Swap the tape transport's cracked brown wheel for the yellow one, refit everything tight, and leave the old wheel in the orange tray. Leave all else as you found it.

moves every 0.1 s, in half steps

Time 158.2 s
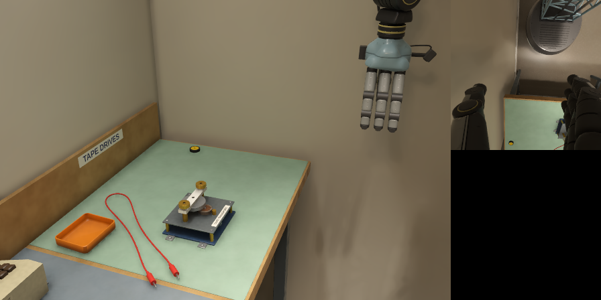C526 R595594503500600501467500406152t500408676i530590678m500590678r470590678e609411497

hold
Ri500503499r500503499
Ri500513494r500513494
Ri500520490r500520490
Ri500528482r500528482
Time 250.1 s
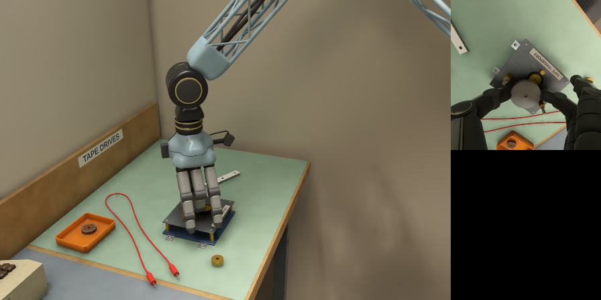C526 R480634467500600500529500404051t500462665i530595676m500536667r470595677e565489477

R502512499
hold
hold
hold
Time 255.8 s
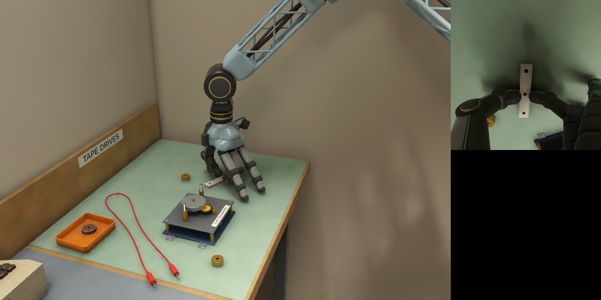C526 R496648516499600500565501424013t500480658i530618662m500515660r470618662e584504505

Ri500492506m500489495r500492506
Ri500492506r500492506
R500496500i500492505r500492505
R500480500i500492505r500492505
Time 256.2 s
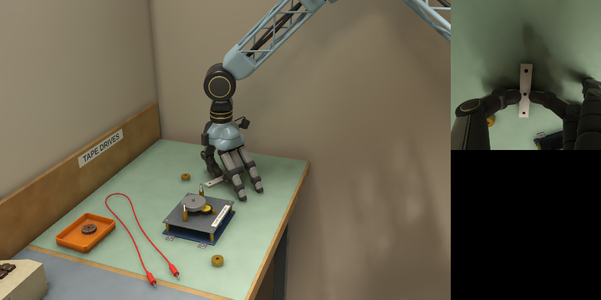C526 R496647516500600500565500424012t500480658i530610668m500515660r470610668e584504505

R498456501i500492505r500492505
R498420494500498500500i500492505r500492505
R494396485500496500500i500492505r500492504
R483396455500486500500
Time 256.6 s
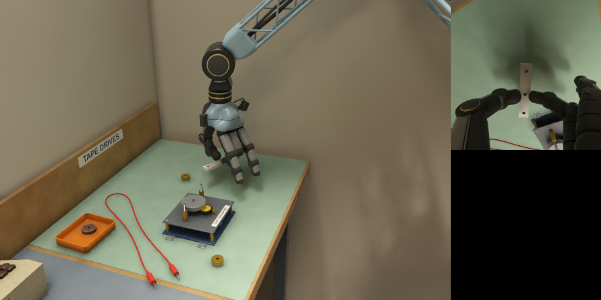C526 R496631514499600500567501426012t500480658i530600674m500515660r470600674e588496501

R473414425499478498500
R465446396499470498500i500499500r500496502
R460472383499466498500e471486468
R459492374500464500500e461498472
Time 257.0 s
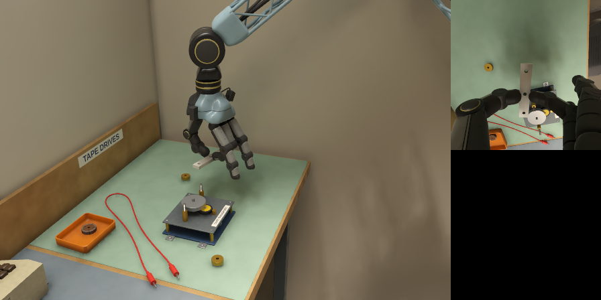C526 R489621493500600500581500442012t500480658i530598675m500515660r470596676e586489494

R459500375500466500500i500498500
R458504379500466500500
R462510390499468498500i500497501
R473524423497478499500
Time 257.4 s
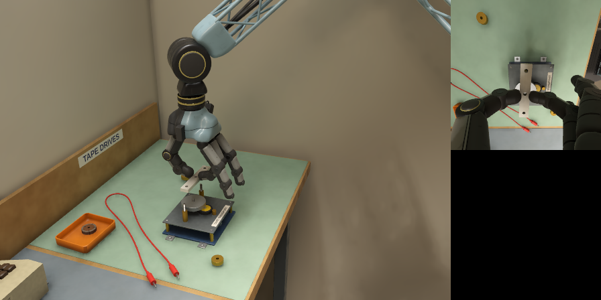C526 R481623470501600501592500461012t500480658i530596676m500515660r470595676e576489488

R486534458498488501500
R496526484
hold
R500500500
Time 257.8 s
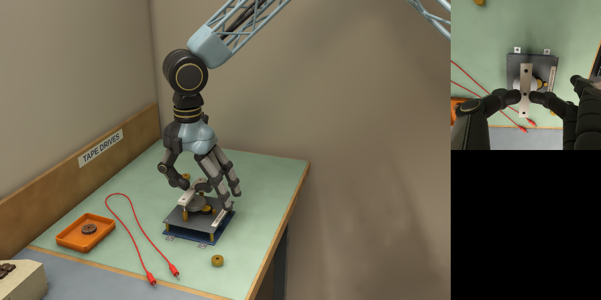C526 R480627466500600500593500464012t500480658i530595676m500515660r470595676e572492487

hold
hold
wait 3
R500500500
R500504500
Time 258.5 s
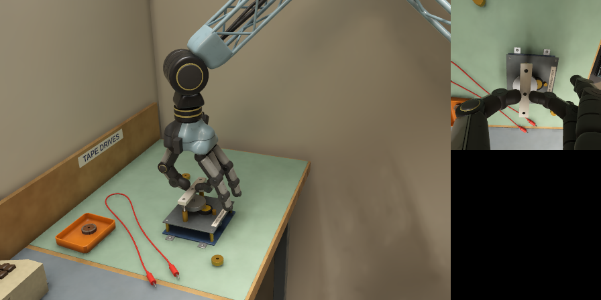C526 R480627467500600500593500464012t500480658i530595676m500515660r470595676e572492487

R500508500
R500512500
R500512500
R500512500
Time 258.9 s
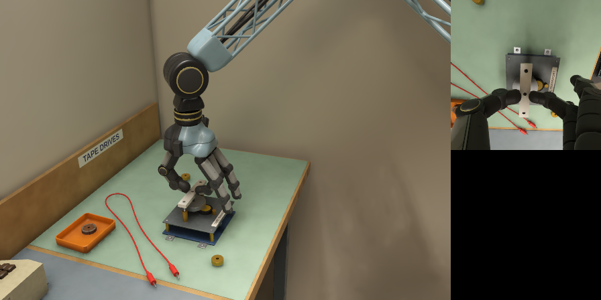C526 R480629467500600500593500464012t500480658i530595676m500515660r470595676e571493487

R500512500
R500512500
R500512500
R500512500
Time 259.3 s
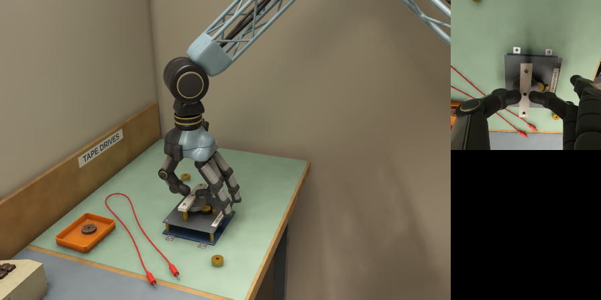C526 R480632467500600500593500464012t500480658i530595676m500515660r470595676e570494488

R500510500
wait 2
Rt500506497m500491496
Rt500502499m500496499
R500502500500498500500t500499500m500501500
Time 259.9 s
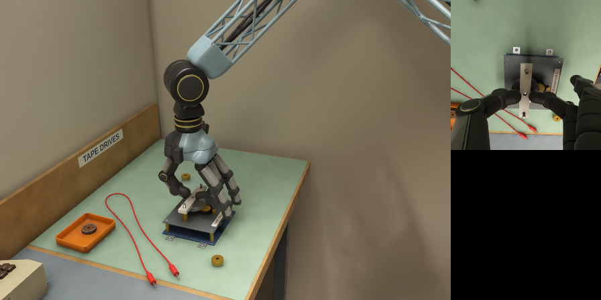C526 R480633467500600500593500464012t500480658i530595676m500515660r470595676e570495488

hold
Rt500498500
R500498500m500502500
R500484500t500497500m500504500
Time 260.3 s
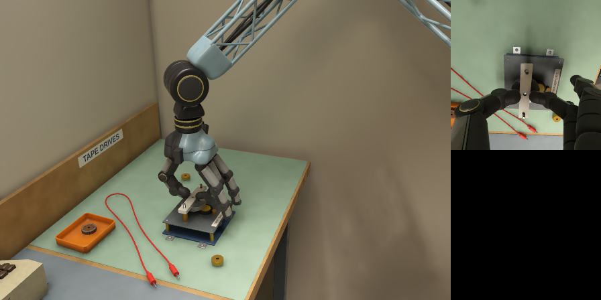C526 R480633467500600500594500465015t500478658i530595676m500516660r470595676e570495488

R501466497t500494500i500508496m500508500r500508496
R509446477500498500500i500517491m500508500r500517491
R519438450500494500500t500497500i500517491m500505500r500517490
R530454416500488500500i500516490r500516490e518456469
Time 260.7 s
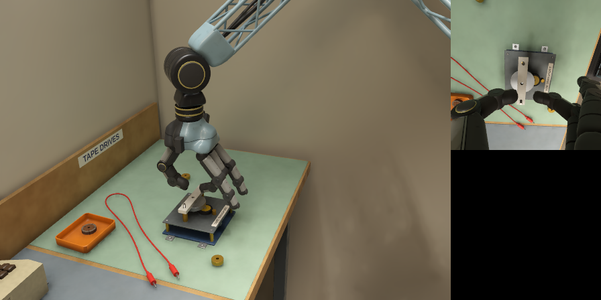C526 R481624462500600500594500466027t500473658i530609669m500524660r470609670e574489485

R540480391500484500500i500515489r500512491e504464464
R545506378500482500500r500512491e490474461
R544520380500482500500i500508493r500508493
R540550397499484498500
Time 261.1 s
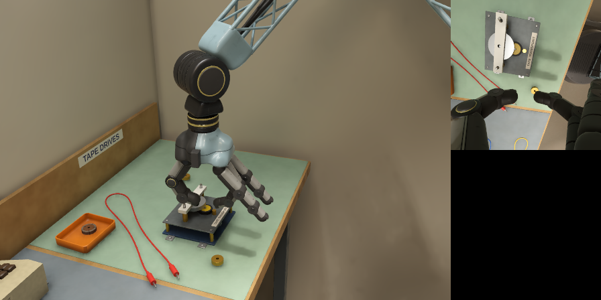C526 R490623440499600501597501478028t500473658i530623658m500524660r470622659e573483477

R529574425499488498500r500503497
R516578458i500504496r500504496
R508560482
R501532497498498501500i500505496
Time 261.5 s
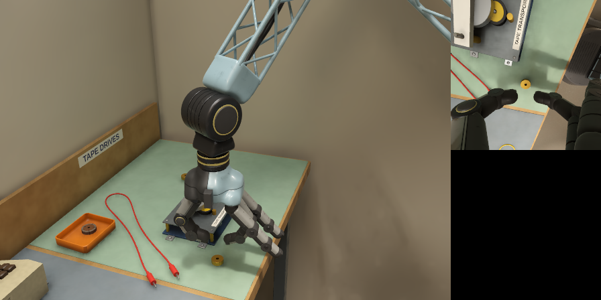C526 R494637429500600501599500483028t500473658i530621660m500524660r470622660e563487473

R500514500r500503497
hold
Ri500501499
hold
Rr500503497
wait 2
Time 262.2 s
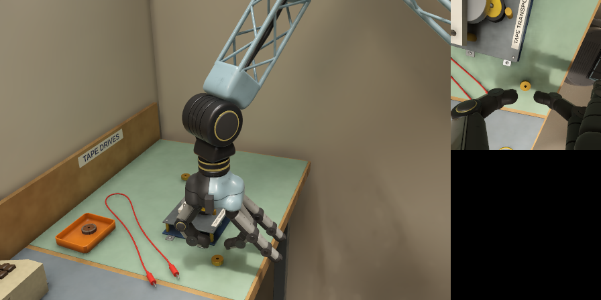C526 R494639429500600500599500484028t500473658i530625657m500524660r470620661e563489474

R501518502r500503497
R503536501500502500500
R502544499r500503497
R501534502r500503497
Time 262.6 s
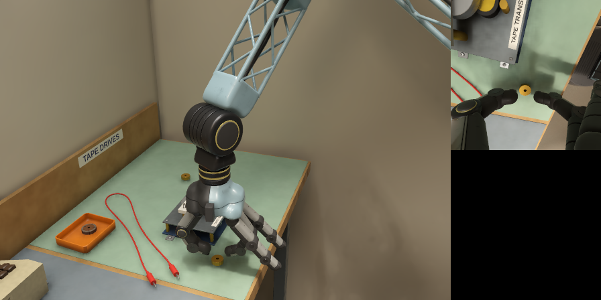C526 R494644429500600500599500483028t500473658i530625657m500524660r470618662e560491474

R500520500r500503497
Rr500503497
hold
hold
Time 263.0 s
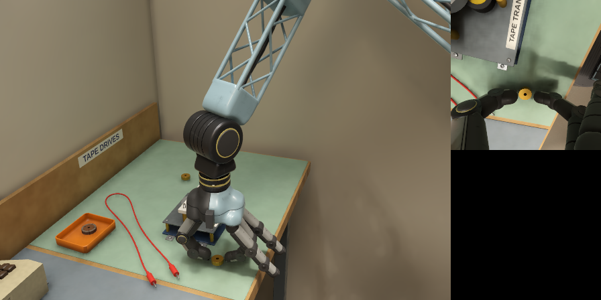C526 R494647429500600500599500483028t500473658i530625657m500524660r470616665e558493474

hold
Rt500502500m500498500r500509492
Rt500505500m500495500
hold
Rt500504500m500495500
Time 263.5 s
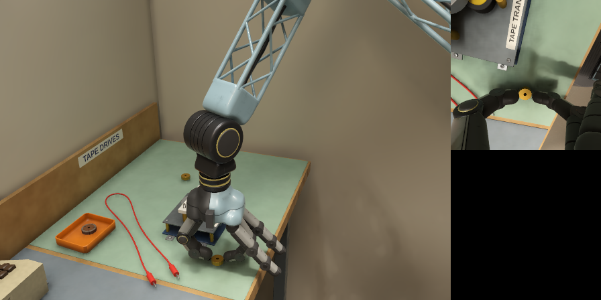C526 R494647429500600500599500483021t500477658i530625657m500521660r470619662e558493474

R500500500500498500500t500503500m500495500
Rt500503500m500495500
Rt500499499m500498499
Rt500502498i500497503m500494497r500503498
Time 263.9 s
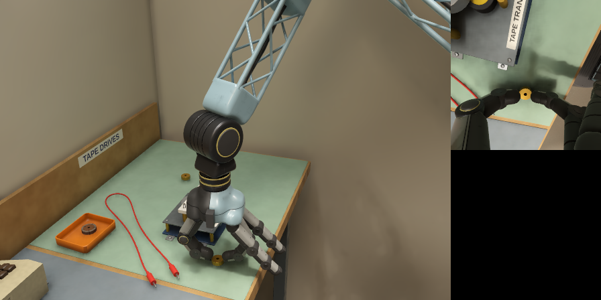C526 R494647429500600500599500484017t500478659i530625657m500518661r470620661e558493474

Rt500504496i500493506m500491494r500498501
Rt500506496i500493506m500490494r500494505
Rt500507497i500492506m500489495r500492506
R500490500i500492506r500492506
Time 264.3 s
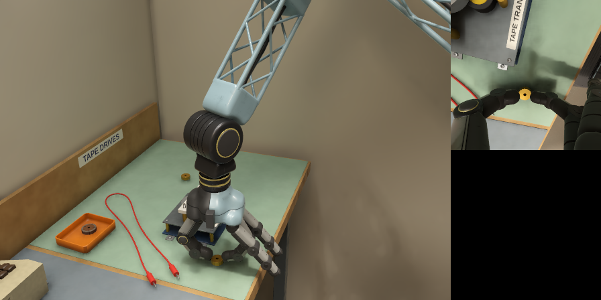C526 R494647429500600500599500484017t500477658i530618663m500518660r470616664e558493474

R500472500i500492506r500492506
R501446502i500492505r500492505
R499418503i500492505r500493504
R489404517i500492505r500497502
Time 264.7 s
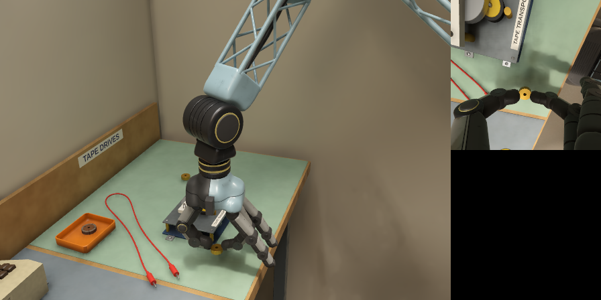C526 R494637429500600500599500484017t500477658i530608670m500518660r470606671e564487473

R473404536i500492505r500496502e552470519
R456426564i500492504r500495503e537494531
R444456583i500495502r500497502e517518539
R437484593500498500500i500497501r500497501e499534541
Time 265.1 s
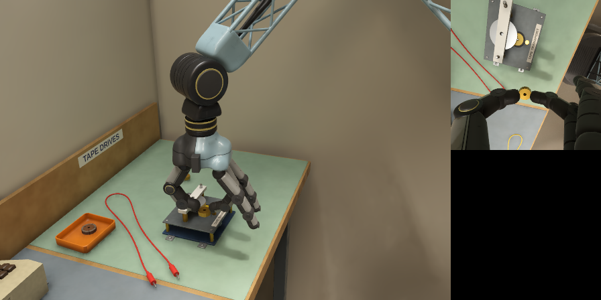C526 R486622440500600500599500484017t500477658i530599675m500518660r470602674e572484478

R438502590i500496502e489544538
R449514575r500499500
R469524548r500497501
R485524523r500496502
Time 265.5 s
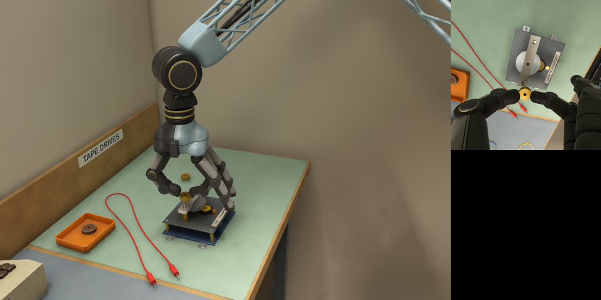C526 R476624455500600500599500485017t500477658i530595676m500518660r470600674e569493485

R494514507
Rr500496501
R500500500
hold
hold
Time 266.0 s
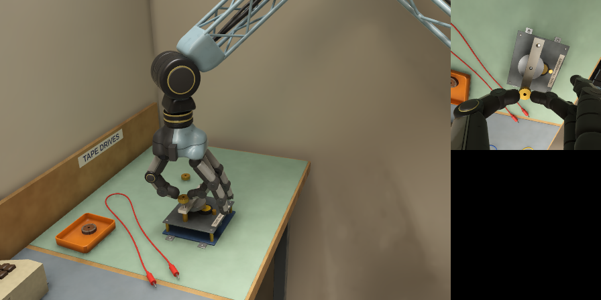C526 R475626456500600500599500485017t500477658i530595676m500518660r470594676e568494485

hold
R501502502
R501504502
R503508501
R502510499
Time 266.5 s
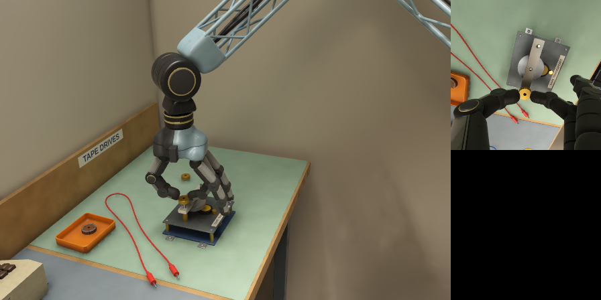C526 R476627457500600500599500485017t500477658i530595676m500518660r470594676e568494485

R500512500
R500510500
R500506500
hold
hold
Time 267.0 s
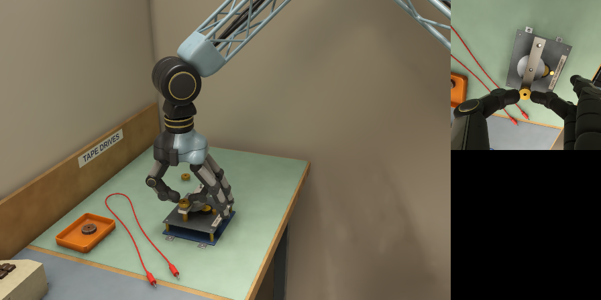C526 R476628456500600500599500485017t500477658i530595676m500518661r470594676e567495485

Rt500505498m500493497
Rt500501499m500498499
Rt500499500m500501500
R500502500499498498500
Rt500498500m500502500
R499500496t500498500m500502500
R495502476t500496500i500504498m500505500r500504498
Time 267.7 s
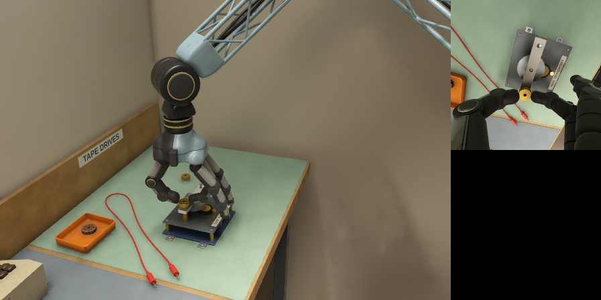C526 R476629456501600500599499486020t500476658i530595676m500519661r470594676e567496486

R496506456501502502500t500494500i500514492m500508500r500513493
R520508456t500496500i500518489r500517491
R540506476i500519488r500521488
R528502511i500517488m500501500r500514491
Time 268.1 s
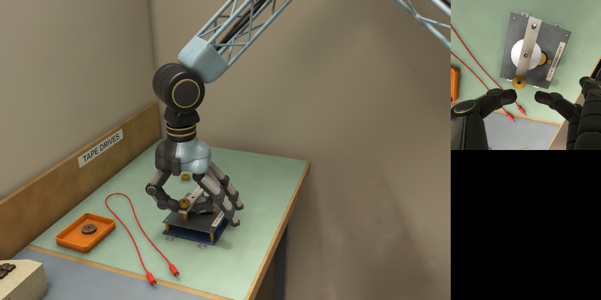C526 R479630449500600500599500485032t500472658i530611667m500526661r470611667e566493482

R496502536i500512491r500511492
R486502548i500508494r500508493
R502502557
R526504552i500502498
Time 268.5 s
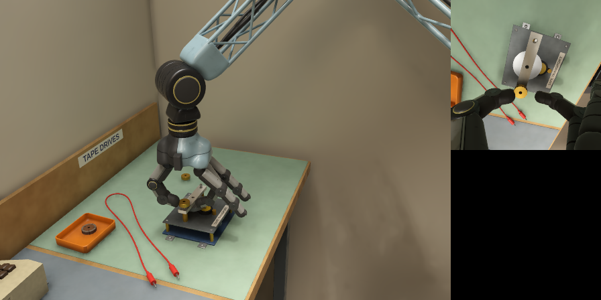C526 R478630456499600500599501486035t500468659i530624657m500526661r470623658e568494485

R533504543t500504499
R506504526t500506498r500501499
R465502515i500504496
R434502508t500502499i500505496
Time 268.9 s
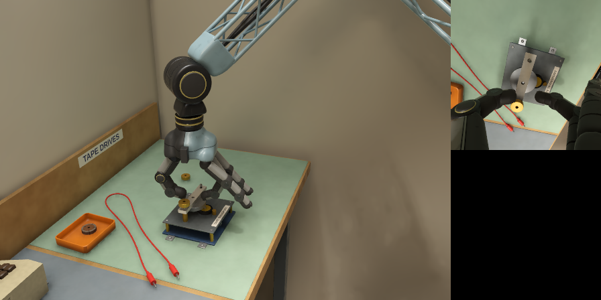C526 R479630462499600500599501485032t500472658i530620661m500526661r470624657e570495488

R438502505t500499500e461538500
R470500488
R501500470i500501499
R511498457
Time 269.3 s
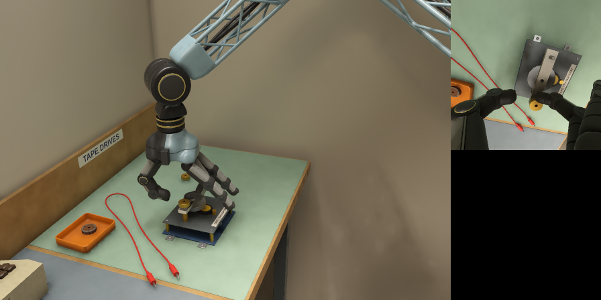C526 R471631461500600500599500485032t500471658i530625657m500527661r470624657e565499487

R500498451500500500500
R478500453m500497498
R472500459m500494497
R501500474m500492496
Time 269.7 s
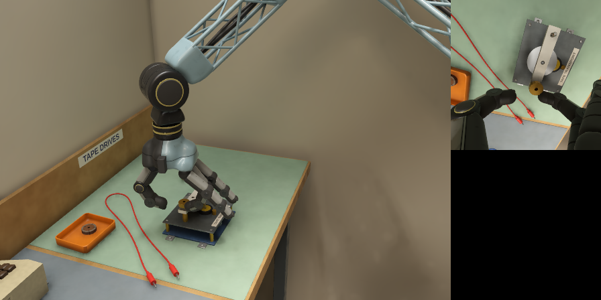C526 R469630452500600500599500485037t500471657i530625657m500531661r470624657e561499483

R539498483m500492497
R564498488m500498500
R561498492m500501501
R528500511t500501500
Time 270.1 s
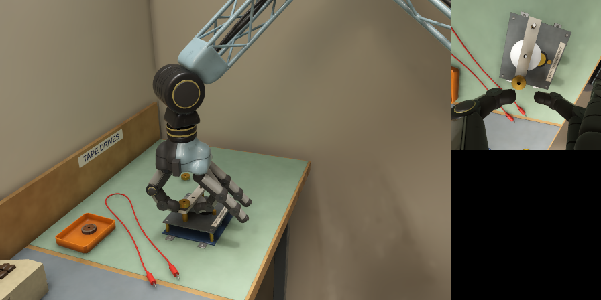C526 R479630449500600501599500485031t500471658i530625657m500525659r470624657e566493482

R498500533
R486500548
R500502556
R526504557
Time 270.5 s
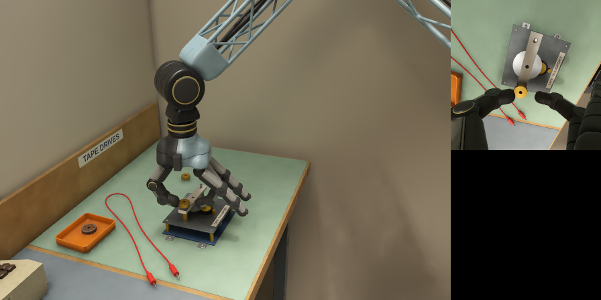C526 R478630456500600500599500486035t500468658i530625657m500526660r470624657e568494485

R534504545e531498527
R507504525t500506499
R463502514
R434502506t500501500
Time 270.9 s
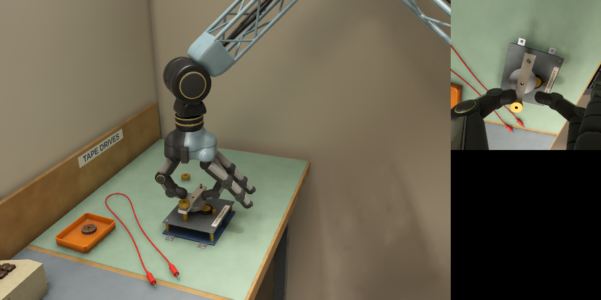C526 R479630462500600500599500485031t500472658i530625657m500526660r470624657e570496488

R435502503
R470500488
R501500470
R511498457
